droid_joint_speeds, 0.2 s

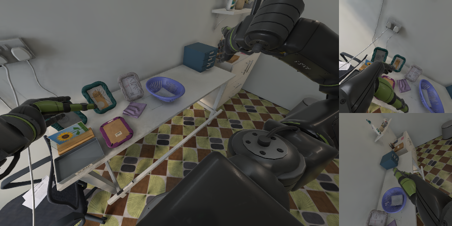R joints 71 109 -28 139 -108 86 -24, 357 -432 447, 93 15 -34, 3 -95 -32, 28, tips 60 100 78, 25 137 104, 4 147 108, -17 139 104, -39 118 91. L joints 91 37 -70 136 -135 86 -29, 437 1 358, 37 -80 -48, -86 -48 14, 96, tips 15 12 123, 21 -106 124, 4 -106 125, -13 -107 122, -28 -104 102. Torso joints 398. Base. Camera 83 -52 577, 53 -43 -73, -63 -78 0

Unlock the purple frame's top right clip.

[0.00, 0.00, 0.00, 0.00, 0.00, 0.00, 0.00, 1.00, -0.074, -0.137, 0.044, -0.022, -0.321, 0.057, 0.008, -0.424, -0.103, 0.024, -0.398, -0.022, 0.047, -0.293, 0.068, 0.00, 0.00, 0.00, 0.00, 0.00, 0.00, 0.00, 0.00, 0.000, 0.000, 0.000, 0.000, 0.000, 0.000, 0.000, 0.000, 0.000, 0.000, 0.000, 0.000, 0.000, 0.000, 0.000, 0.000, 0.000, 0.000, 0.00]
